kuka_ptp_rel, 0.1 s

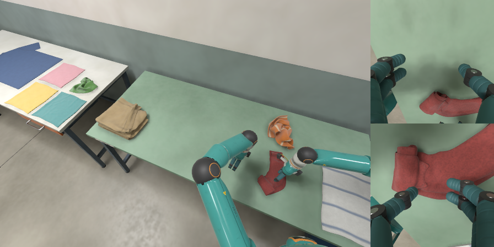R joints 110 55 -81 106 -81 78 -55, 462 -74 877, -6 10 -99, 62 -77 -11, 42, tips 0 -30 145, 12 29 147, -12 29 147. L joints 135 58 -114 94 -63 68 18, 533 156 916, -1 0 -100, 83 -56 -1, 79, tips 0 49 145, 12 -47 147, -12 -48 147. Torso joints 409. Base. Camera 148 422 1786, 59 2 -81, 2 -100 -1

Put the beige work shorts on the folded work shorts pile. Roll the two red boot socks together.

R: PTP_REL {A1 1.41, A2 -1.56, A3 -1.11, A4 0.91, A5 -2.11, A6 1.51, A7 2.71}
L: GRIP(79.9)
